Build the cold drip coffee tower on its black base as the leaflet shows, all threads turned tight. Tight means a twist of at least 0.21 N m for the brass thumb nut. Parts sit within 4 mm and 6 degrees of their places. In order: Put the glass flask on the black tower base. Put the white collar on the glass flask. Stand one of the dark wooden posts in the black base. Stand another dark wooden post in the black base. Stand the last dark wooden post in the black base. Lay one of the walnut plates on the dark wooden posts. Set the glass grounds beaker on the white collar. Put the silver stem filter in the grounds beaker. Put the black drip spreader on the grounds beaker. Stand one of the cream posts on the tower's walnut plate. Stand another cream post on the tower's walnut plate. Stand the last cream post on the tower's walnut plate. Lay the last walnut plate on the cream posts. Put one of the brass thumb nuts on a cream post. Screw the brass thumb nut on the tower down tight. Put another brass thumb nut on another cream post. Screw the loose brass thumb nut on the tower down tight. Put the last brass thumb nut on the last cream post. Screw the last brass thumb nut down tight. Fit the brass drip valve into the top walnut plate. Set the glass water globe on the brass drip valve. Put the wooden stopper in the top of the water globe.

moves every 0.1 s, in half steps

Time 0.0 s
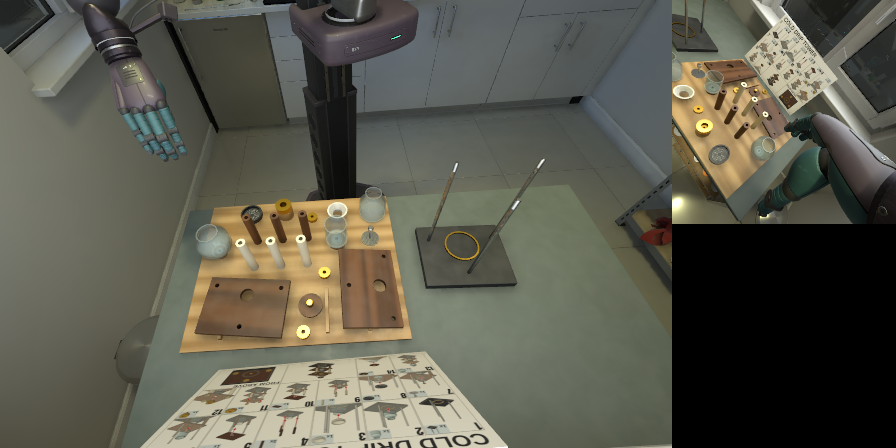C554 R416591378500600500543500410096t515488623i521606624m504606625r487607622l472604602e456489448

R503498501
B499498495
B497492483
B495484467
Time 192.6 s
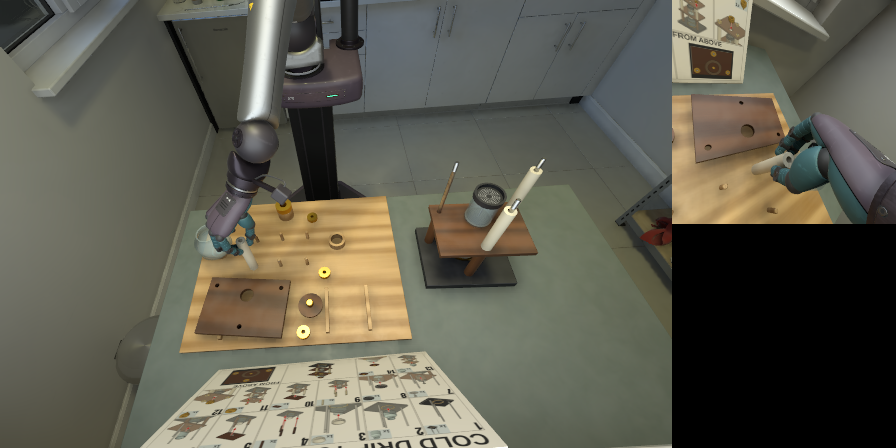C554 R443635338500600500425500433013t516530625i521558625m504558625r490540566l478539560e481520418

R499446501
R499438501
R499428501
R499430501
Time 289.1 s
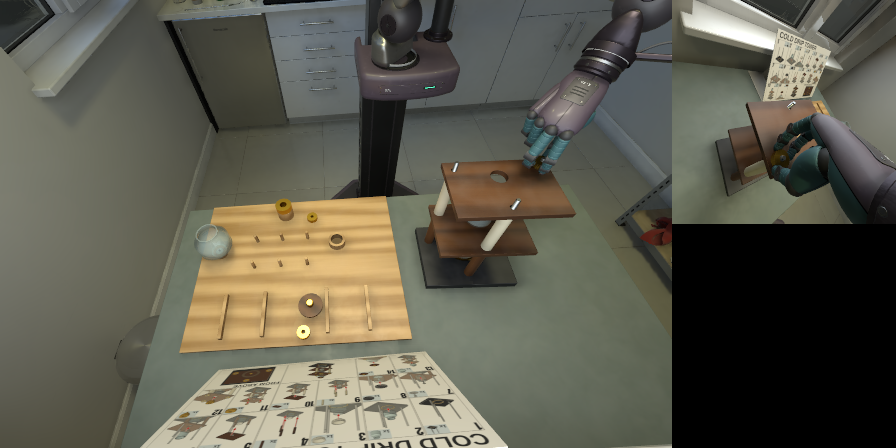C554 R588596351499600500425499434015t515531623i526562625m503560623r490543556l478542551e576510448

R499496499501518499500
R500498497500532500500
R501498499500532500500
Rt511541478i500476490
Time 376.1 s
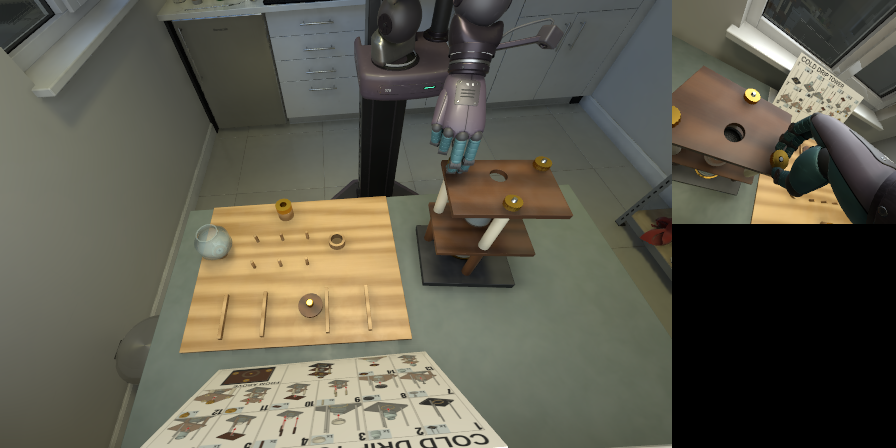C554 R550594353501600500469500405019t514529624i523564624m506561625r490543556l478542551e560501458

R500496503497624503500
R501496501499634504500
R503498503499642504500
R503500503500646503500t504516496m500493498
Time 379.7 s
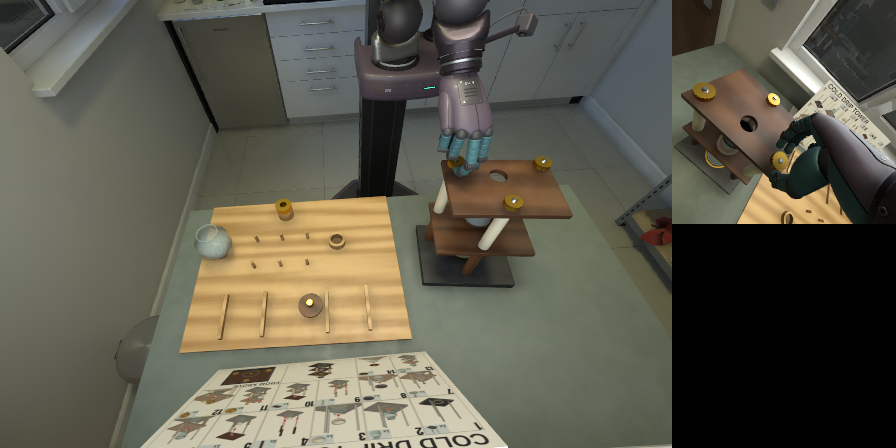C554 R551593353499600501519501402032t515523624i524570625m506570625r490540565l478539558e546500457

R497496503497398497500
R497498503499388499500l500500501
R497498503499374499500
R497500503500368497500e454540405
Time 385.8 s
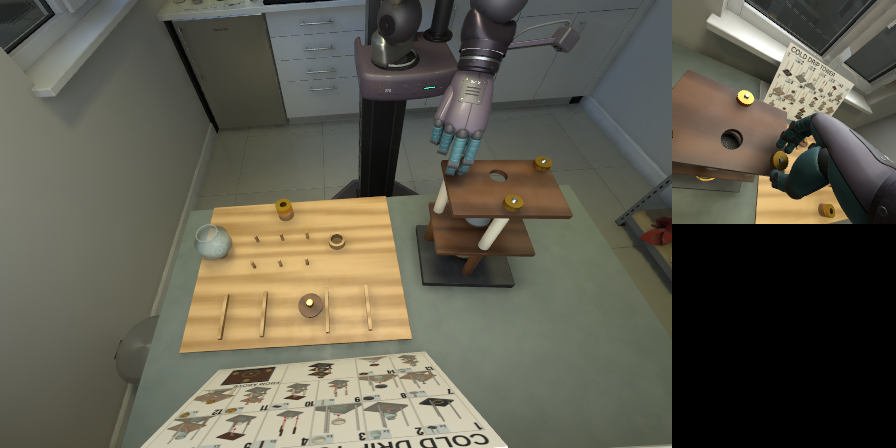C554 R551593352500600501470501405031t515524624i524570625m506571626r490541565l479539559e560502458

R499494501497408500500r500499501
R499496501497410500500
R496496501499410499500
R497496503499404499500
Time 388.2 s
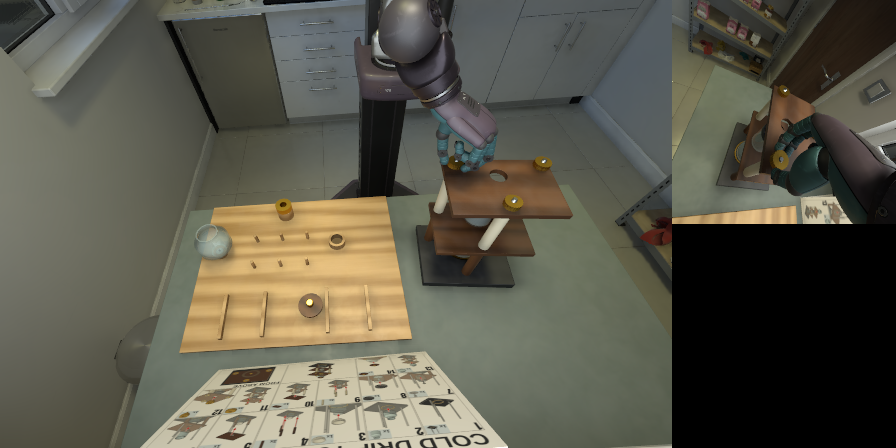C554 R550594353500600501590500456022t514527624i524564626m507564626r490540566l478539560e533507439

R500498503500628500500t503513497i499494498m499494497r500500497l501500497
R500496503497624500500t503518495i499492497m499491496
R501494501497616500500r500500497l501500497
R501494501497608500500i498491497r500500497
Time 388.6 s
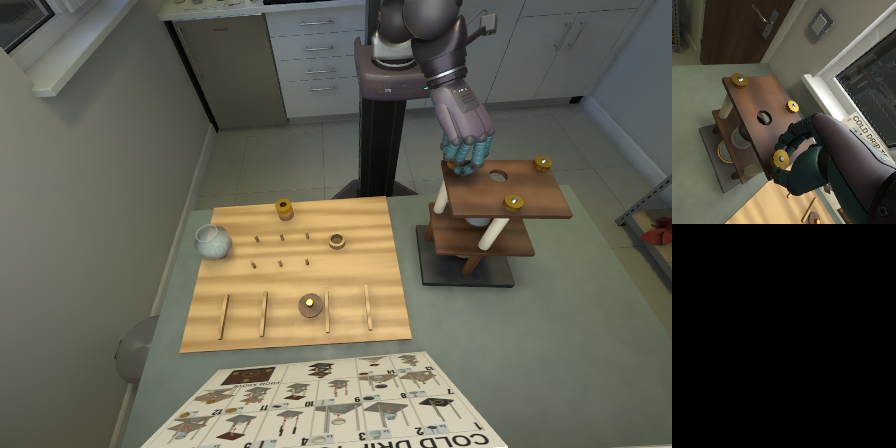C554 R550594353500600501550501413019t514529624i524563625m506563625r490540563l479539557e540501452

R500494500497598500500r500500497l500500498
R500494500497592500500t504516495r500500497l500500498e573498529
R500494500497590500500
R501494501499590501500r500501497l500501498
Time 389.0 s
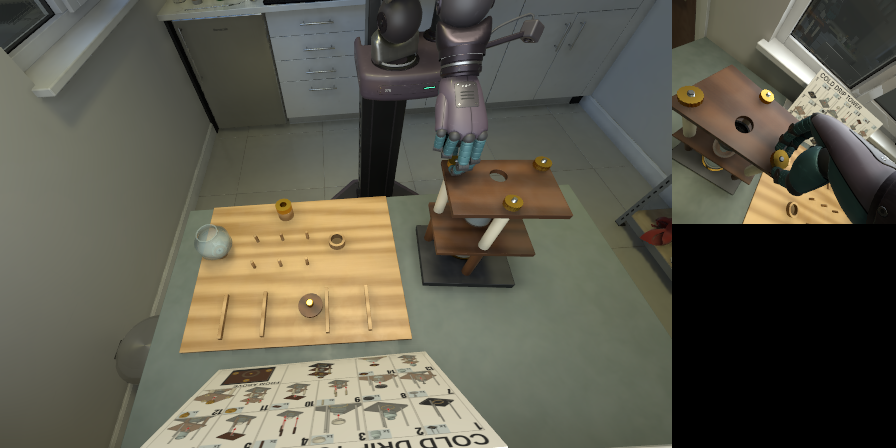C554 R550594353501600501494501400019t514529624i523564625m506562625r490540559l479539554e550500458

R501496501499592501500
R501496501499602501500
R501496501500614503500r500501499l500501499
R503496500500624503500
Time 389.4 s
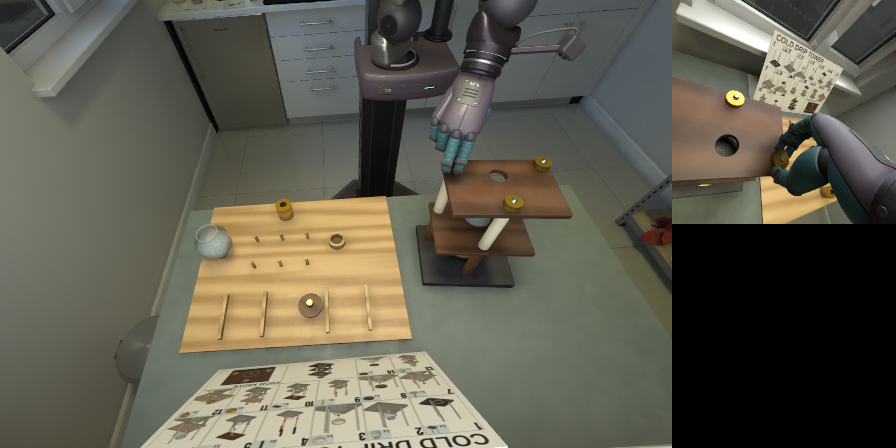C554 R550594353502600501442502419019t514529624i523564625m506562625r490541557l478541552e568504457

R503498500499630504500
R503498500499632504500r499501499l500501499
R501498501500632503500
R501498501501632501500
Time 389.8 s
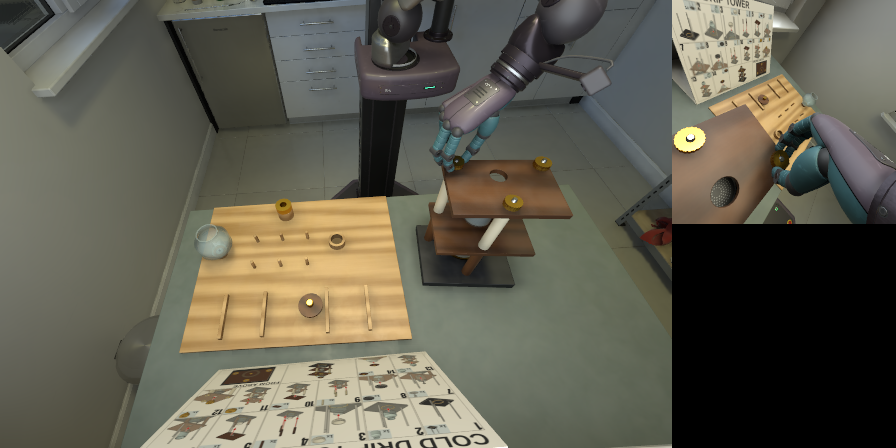C554 R550594353501600499403500477019t514529624i523563625m506562625r490542556l478542551e589518449

R500498500501632501500
R500498500503628500500
R500498500501620499500
R500498500501602499500
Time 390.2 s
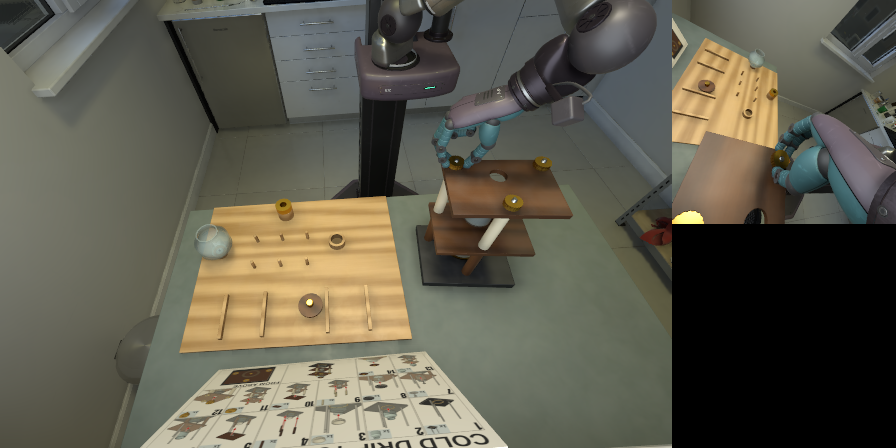C554 R550594353500600499410500544019t513529624i523564625m506563625r490542556l478542551e593532432

R499498501501580499500
R499498501503552500500
R499498501501528499500
R499498501501512499500
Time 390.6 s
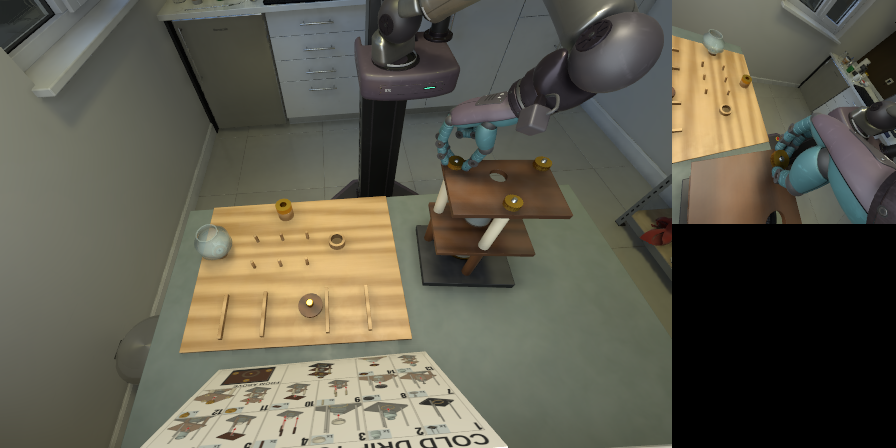C554 R550595353500600499427500568019t514529624i523564625m506563625r490542556l478542551e589537423

hold
hold
hold
R499498501501488499500t503511497i499494498m500494498r500501500
R499496501501474499500t501503500i500499500m500499500r500501500
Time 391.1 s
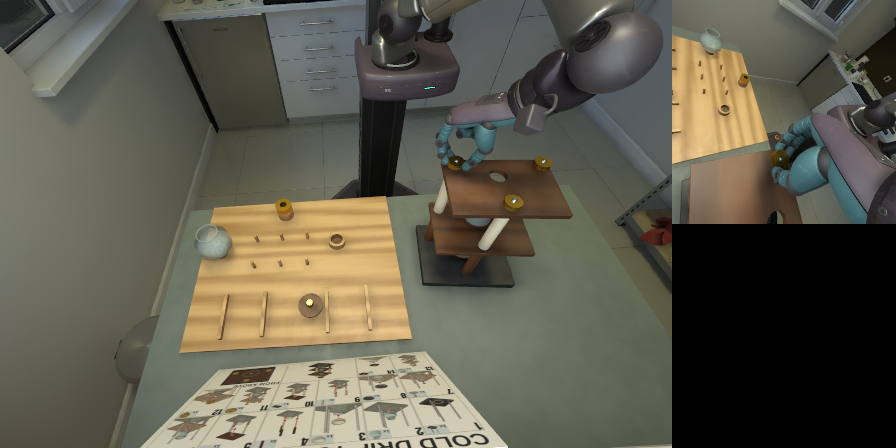C554 R550595353500600500427500568019t514529624i523564625m506563625r490542556l478542551e589537423

R499494501500446500500t500498500i500501500m500502500r500499500
R499494501500422500500t500497500i500503500m500504500r500499500
R500494503500396500500t500495500i500504500m500504500e528444591
R500494503500378500500t500497500
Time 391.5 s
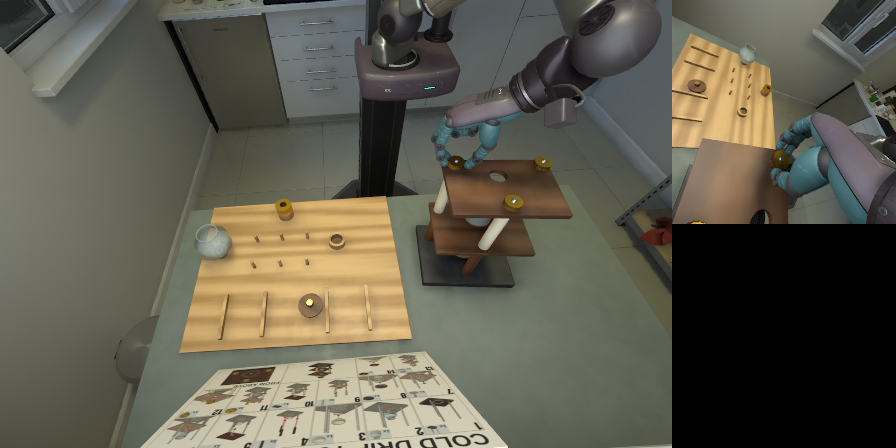C554 R550594352501600500408501538026t514526624i523568625m506567626r490541556l478542551e592532431

R500496503500366500500i500502500m500502500
R500496503500360503500m500502500r500500503l500499501
R500498503500358503500t501499500i500501500r500499504l501498505
R500498503499358501500r500501505l500499504
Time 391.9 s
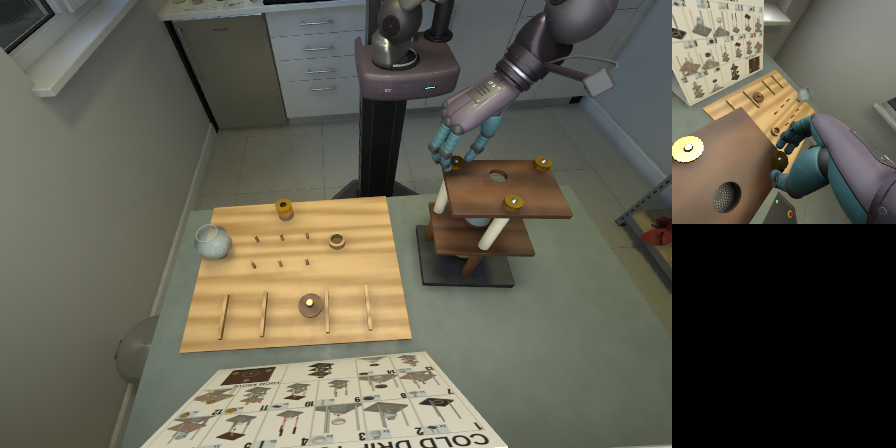C554 R550593352501600500406501466030t514524624i523570625m506570626r490541559l478541553e588517449

R500498503499358501500r500499505l501498504
R499496504500360500500r500499504l501498503
R497494503497372500500m501501500r500499503l501499503
R499494501497388500500r500500502
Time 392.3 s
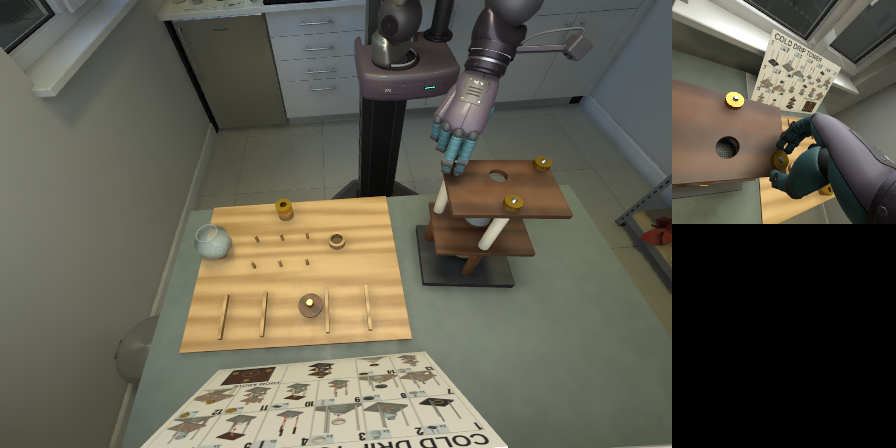C554 R551594353500600502455502411031t515524624i523570626m506570626r490540564l479538558e567504458

R499492501496400499500r500500502
R499494501497406500500l500500501
R496494501497410500500
R496494501497410500500
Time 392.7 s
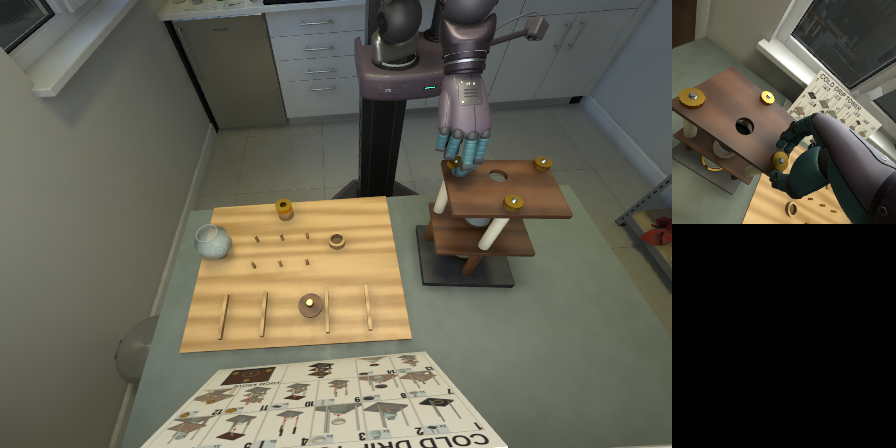C554 R551593353499600501506501400032t515524624i523570626m507571626r490540566l479539559e549500457

R497496503499404499500
R499498501497392497500
R499498501499382496500
R499498501499370496500e451532416
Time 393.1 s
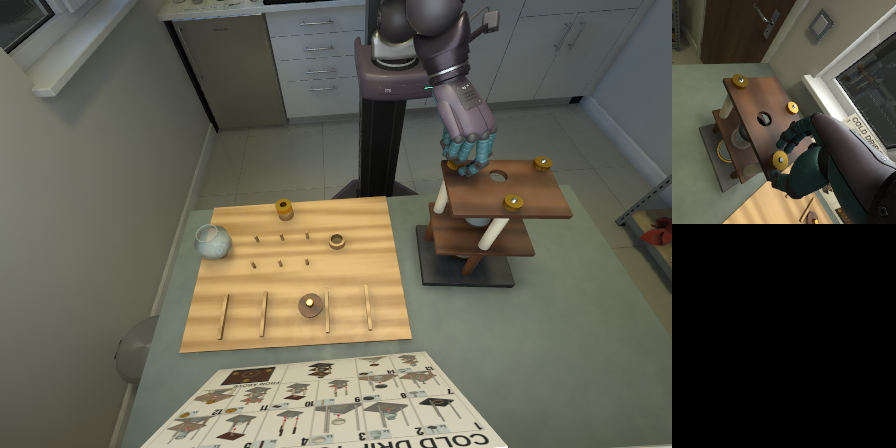C554 R550594353498600501558501418032t515524624i523570626m507571626r490540566l479539559e540501451

R497498503499368496500
R497500503500374497500
R497502503500390497500
R497504503501412499500
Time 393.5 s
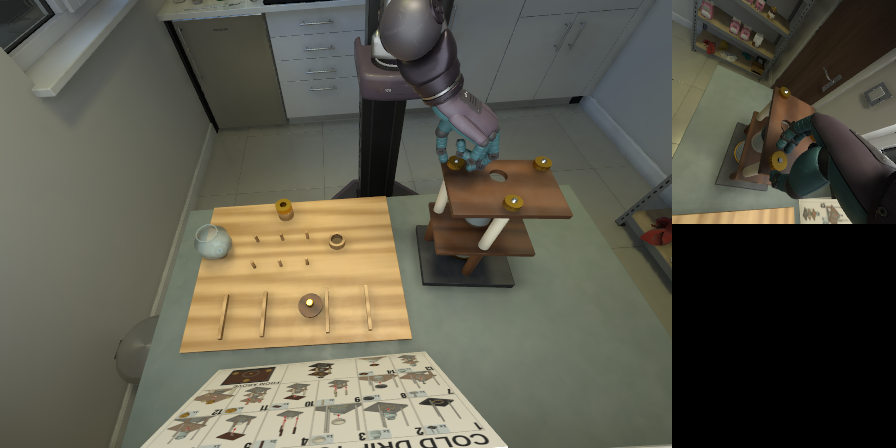C554 R550594353499600499596501473032t515524624i523570626m507571626r490540566l479539559e533508437

R497506503501438499500
R497504503501464499500
hold
hold
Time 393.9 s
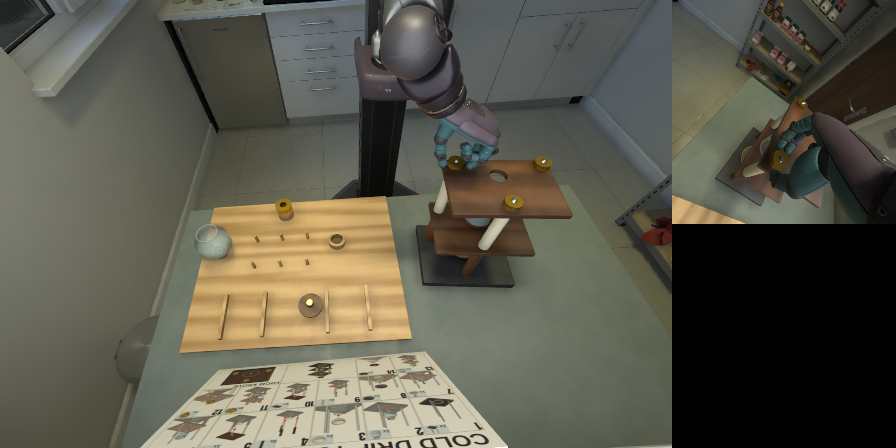C554 R550594353500600500600500500032t515524624i523570626m507571626r490540566l479539559e531512431

hold
hold
R499498501500506500500t500504501i500495500m500494500
R499498501500514500500
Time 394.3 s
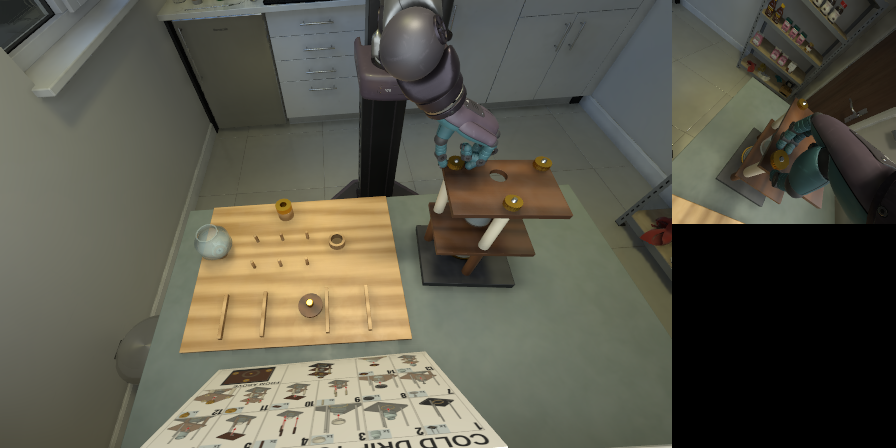C554 R550594353500600500600500500027t515525625i524567626m507568626r490540566l479539559e531512431

R499498501500534500500t500505500i500494500m500494500
R499498504500556500500t500506500i500494500m500494500
R500498503500588500500t500501500i500499500m500496500
R500498503500616500500t502508498i499497499m499496498r500500499
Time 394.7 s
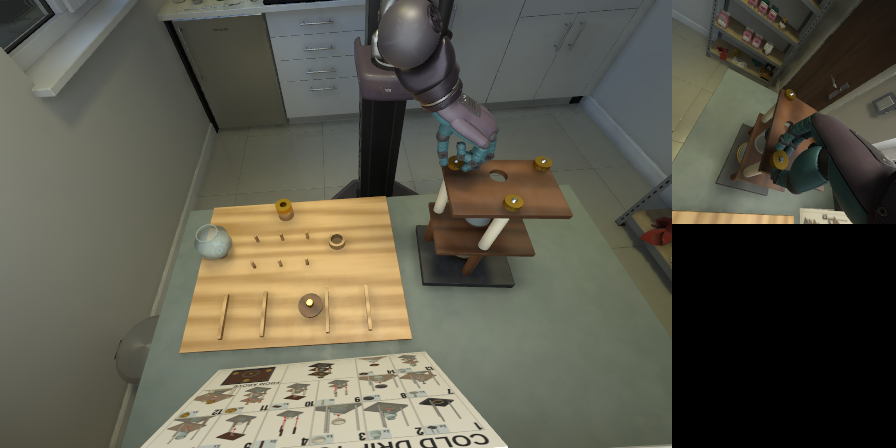C554 R550594352500600500595500468022t514527625i524564626m507564627r490540566l479539559e533508436

R500498503500636500500t503515496i499495498m499494497r500500497l501501498
R500496503497640500500t503520494i499492497m499492496
R501494501497628500500r500500497l501500497
R500494500497612500500t503519494i499491497m500491496r500500497l500500498
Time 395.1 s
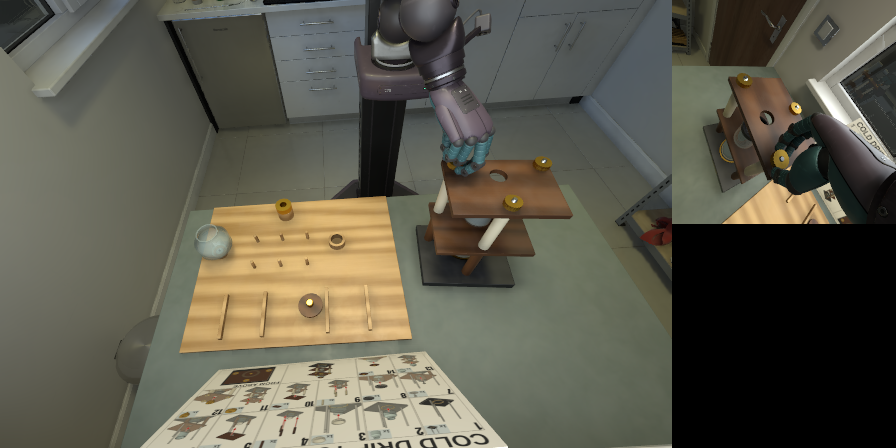C554 R550595353500600501549501413020t514529625i524563625m506563626r490540562l479539556e540502451

R501494499497598500500r500500497l500500498
R501494499497592500500r500500497l500500498
R501494499497588500500e575500525
R501494499499586501500r500501497l500501498
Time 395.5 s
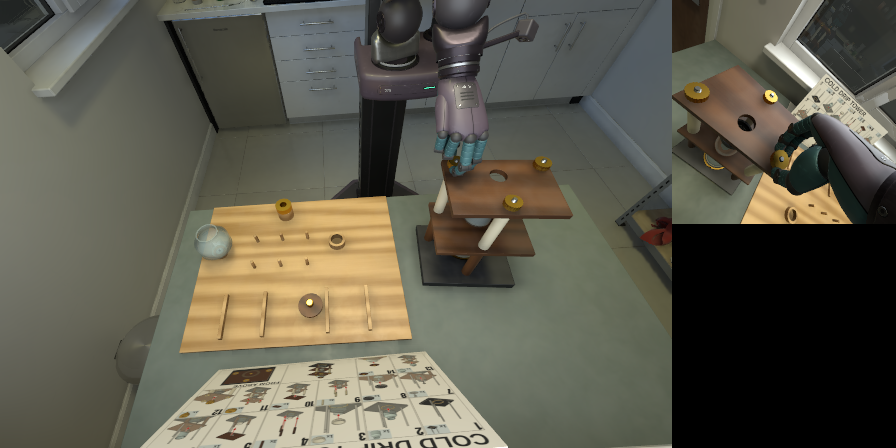C554 R550595353500600501506501400020t514528624i524563625m507563625r490540559l479539554e548500457

R500494500499590501500
R501496501499600501500
R501496501499612501500t504519494i498492498r500501499l500501498
R501496501500626503500e663568474
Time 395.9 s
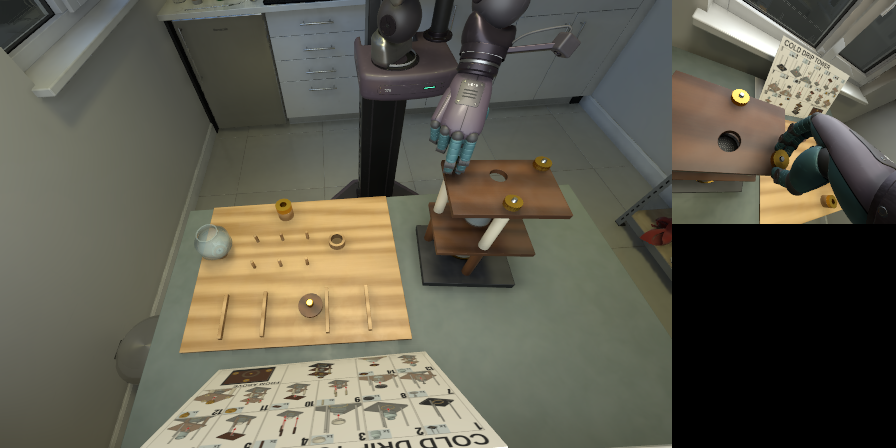C554 R550595353502600501456502410019t514529624i524563625m507563625r490541557l478541552e565503458

R503496500499638504500
R503498500499644504500r499501499l500501499
R503498500499646504500
R501498501500648503500
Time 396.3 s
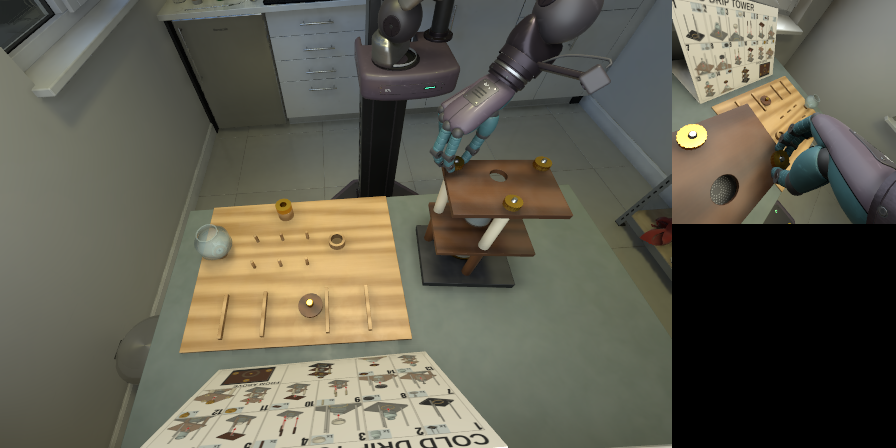C554 R550595353501600499403501475020t514529624i523563625m506564625r490542556l478542551e589517449

R500498500501646501500
R500498500503638500500
R500498500503624500500
R499498501503600500500
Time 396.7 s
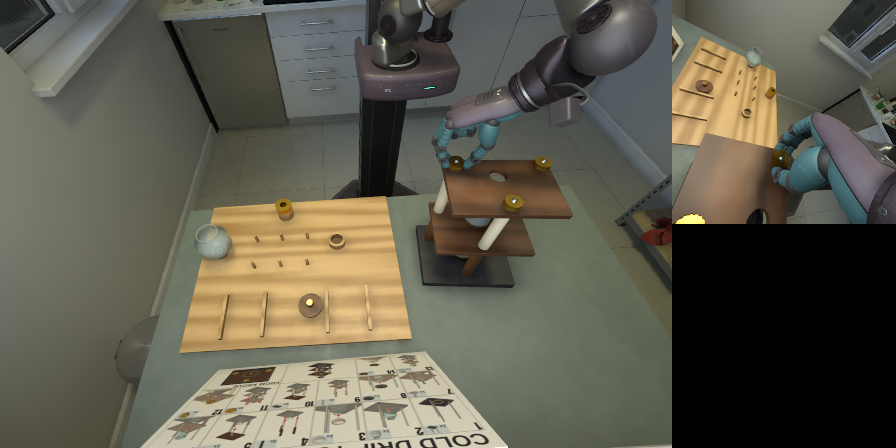C554 R550595353500600499411500546019t514529624i523563625m506564625r490542556l478542551e593533431

R499498501503576500500
R499498501501548499500
hold
R499498501501510499500
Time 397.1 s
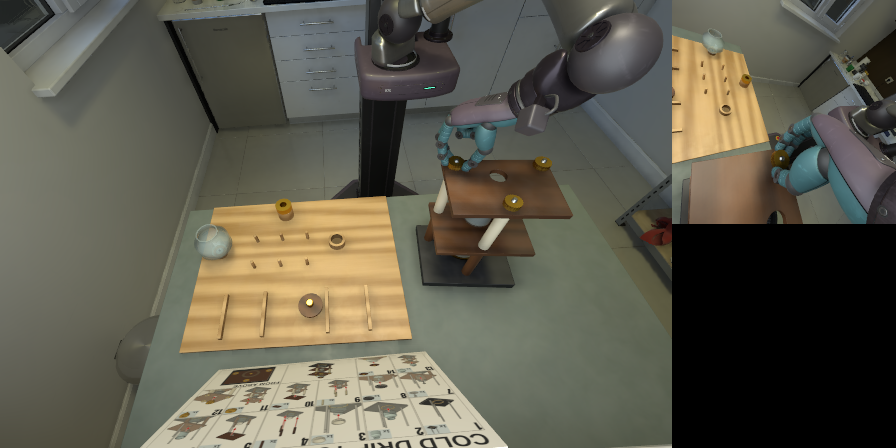C554 R550595353500600499427500568020t514529624i523563625m506564625r490542556l478542551e590538423

hold
hold
hold
R499498501501488499500t503510498i499495499m500494498
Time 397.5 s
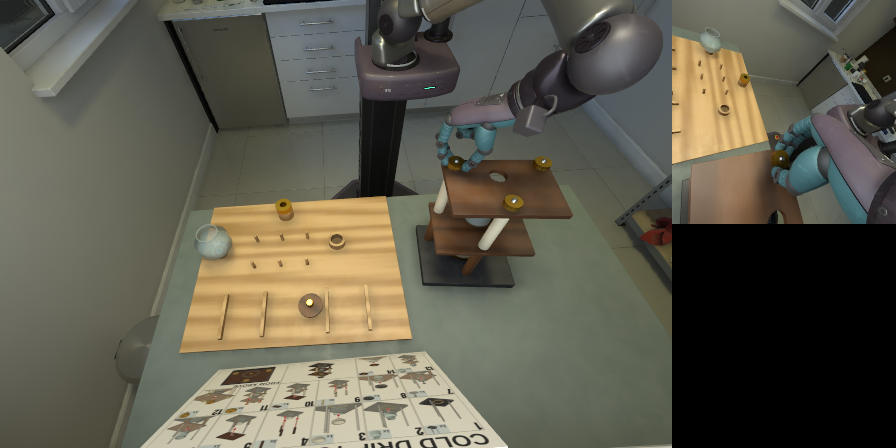C554 R550595353500600500427500569020t514529624i523564625m506564625r490542556l478542551e589538422

R499496501500472500500t500501500i500499500m500499500
R500494503500446500500t500498500i500502500m500502500
R500494503500422500500t500497500i500504500m500504500
R500494503500396500500t500495500i500506500m500506500r500499502l500499501
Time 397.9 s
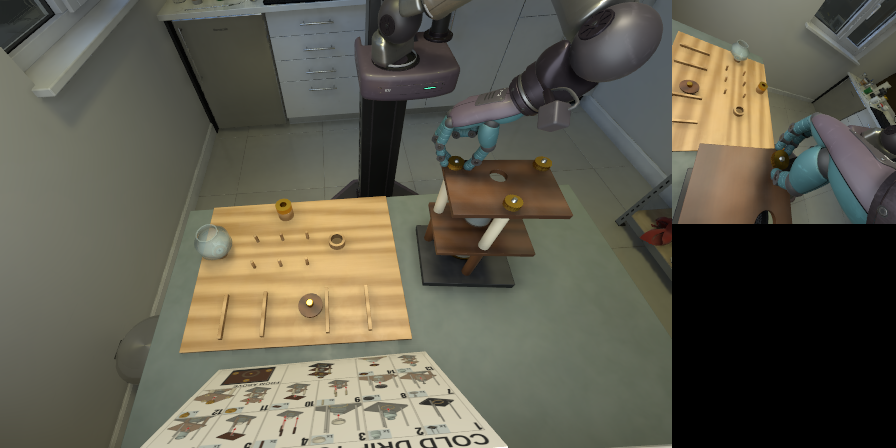C554 R550594352500600499411501545026t514526624i523567626m506567626r490542556l478542551e592535428

R500494503500378500500t501496500r500500504l500499503
R501496504501364501500t501498500r500499503l501498506
R501496504500360503500r500499506l501499503
R500498503500358503500m500499499l500500502
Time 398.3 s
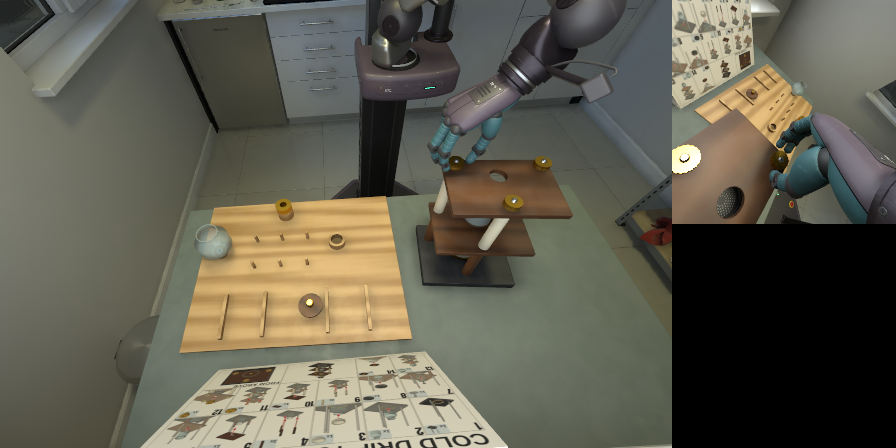C554 R551594352501600500403501476033t515523624i524571626m506571626r490541562l478540555e591521445

R499496504499358501500r500499505l500500502
R500496503500356500500r500500502
R499496504500360500500i500499499r500500502
R499496501499372501500l501500502
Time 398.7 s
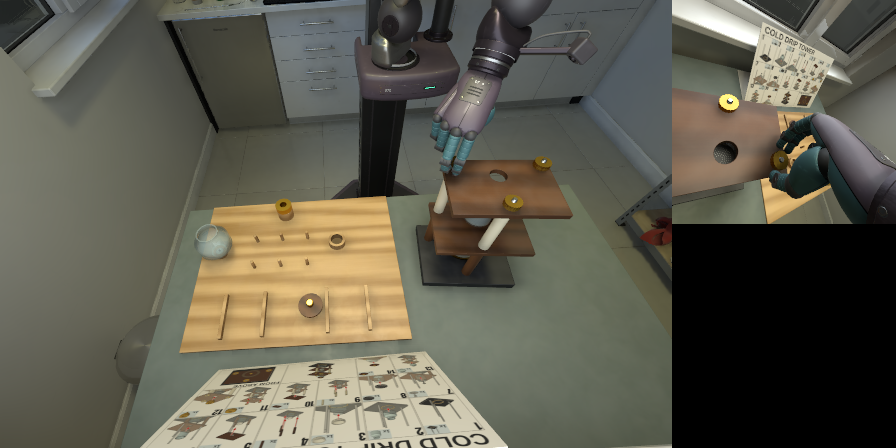C554 R551594353501600502447502415032t515523624i523570625m506570625r490540566l478540557e573506457

R499494501496388501500
R497492500496400501500
R497492500497406500500l500499501
R496494501497410500500
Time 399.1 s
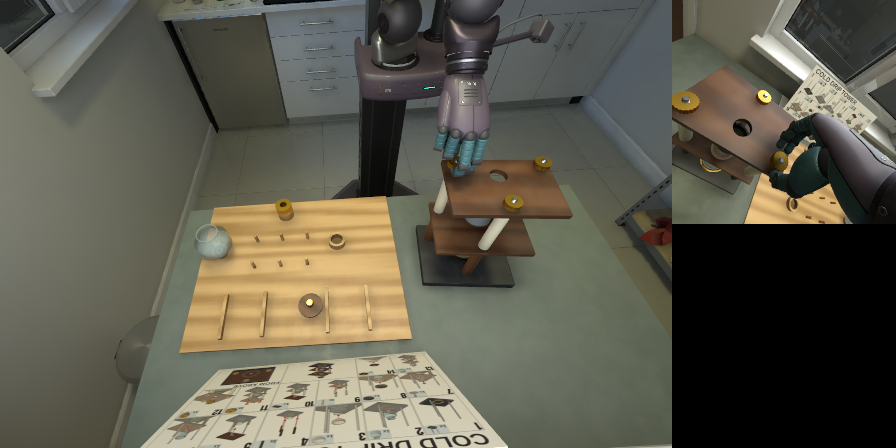C554 R551594353499600501500501400032t515523624i523570625m506570625r490540566l478539559e553500458

R496494501499410499500
R497496503497404497500
R499498501497392497500
R499498501497380497500e448522433
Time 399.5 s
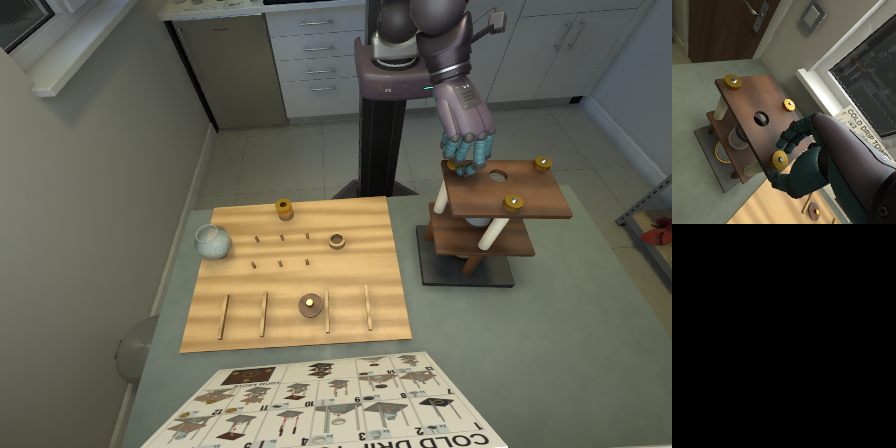C554 R550594353499600501550501413032t515523624i523570625m506570625r490540566l478539560e542501454

R499498501497370497500
R499498501500368497500
R497500503500372497500
R497502503500388497500
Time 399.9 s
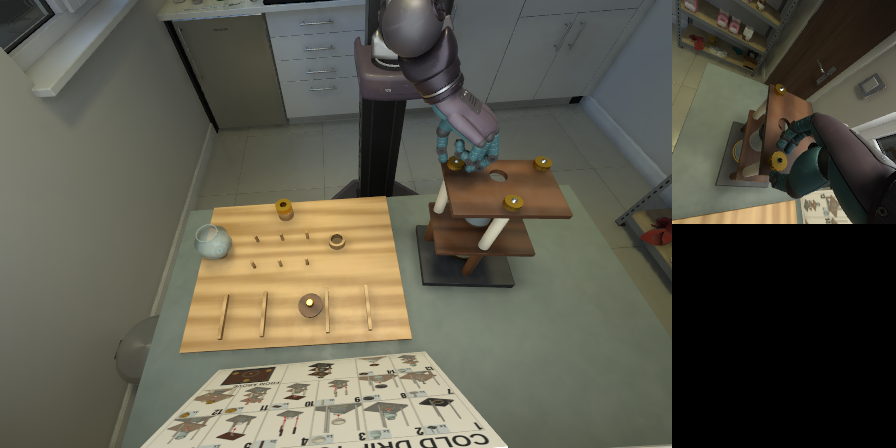C554 R550594352499600499594501466032t515523624i523570625m506570625r490540566l478539560e535506441

R496504504500412497500
R497506503501438499500
R497504503501464499500
hold
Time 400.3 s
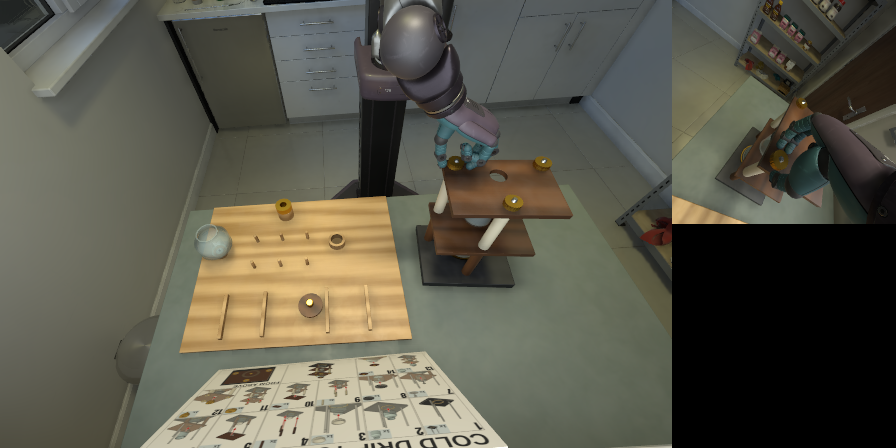C554 R550595352500600499600500500032t515523624i523570625m506570625r490540566l478539560e531511431

hold
hold
R500498503
R500498503500502500500t500505500i500497500m500496500
R500498503500506500500
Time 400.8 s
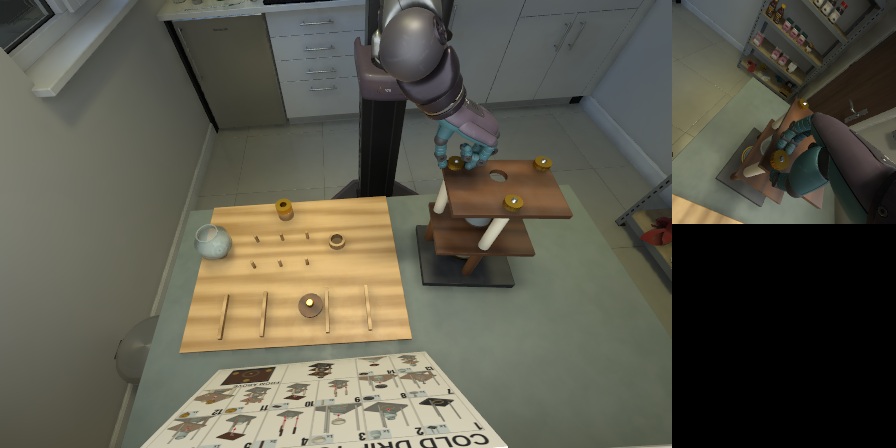C554 R550595353500600500600500501027t515525624i524568625m506568625r490540566l478539560e531512431

R499498501500514500500t500505500i500497500m500496500
R499498501500532500500t500505500i500497500m500495500
R499498501500554500500t500500499i500497500
R500498503500584500500t500499500i500496501m500501500
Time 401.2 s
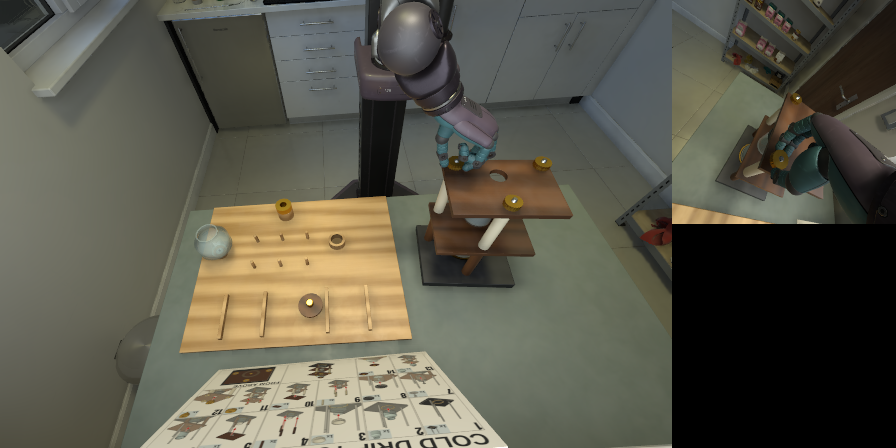C554 R550595352500600500598500482023t514527624i524565625m507565626r490540566l478539560e531510434

R500498503500612500500t501507499i500499500m500498499r500500499
R500496503500632500500t502514497i499497499m499495498r500500497l501500498
R500496503500640500500t503518495i499495498m499492497
R501494501497630500500t504518494i499493497r500500497l501501497
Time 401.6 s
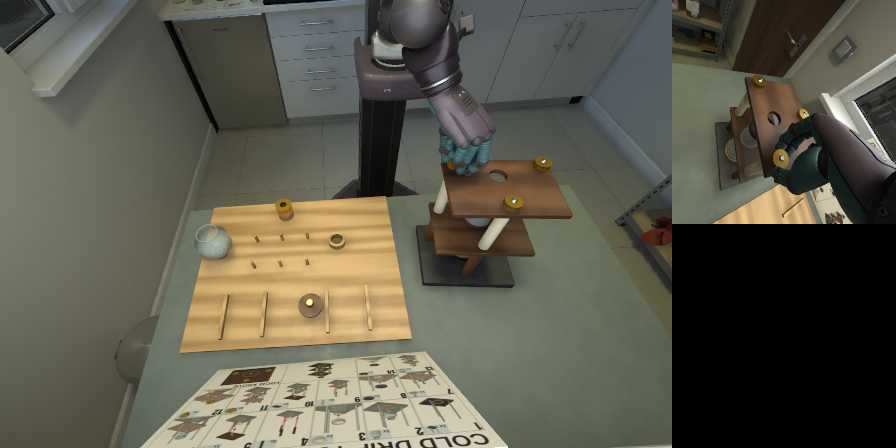C554 R550595353500600501564501423019t513530624i524565625m506563625r490540564l479539558e537503447

R503494500497614500500t504517495r500500497
R503494500497600500500i499493498r500500497l501500498
R504494499497592500500t504516495r500500497l500500498
R503494500497588500500l500500498e576500526
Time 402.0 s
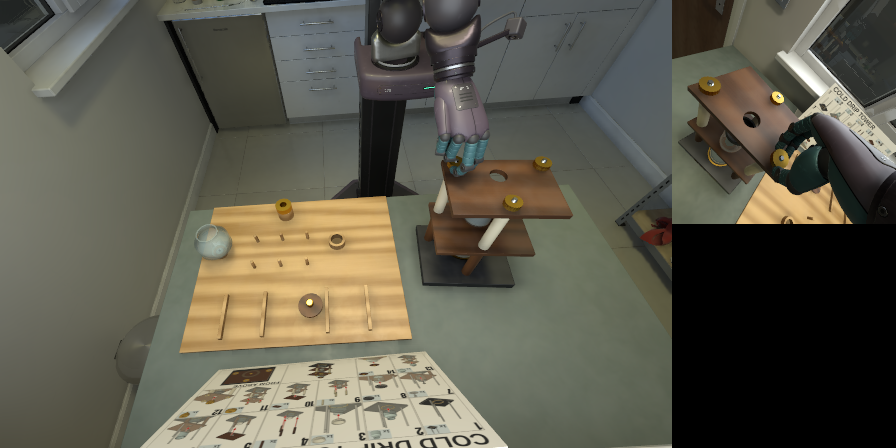C554 R550595353500600501513501401019t514530624i524565625m506563625r490540560l479540555e545500456

R503494497497586500500r500501497l500500498
R501494499499590501500
R501494499499600501500r500501498l500501498
R503496500500610503500
